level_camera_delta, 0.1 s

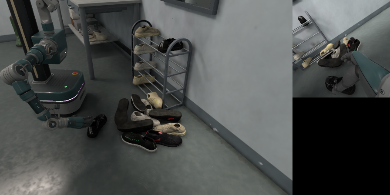R -387 841 988, 19 43 88, 98 1 -21, 95, tips 11 -12 123, 21 98 125, 4 98 125, -12 99 121, -28 98 106. Base. Camera 1057, 1 57 82, 100 -2 0

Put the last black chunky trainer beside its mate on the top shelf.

R500531496500500500501t500500500m500501501r500500500l500501499 B500500500
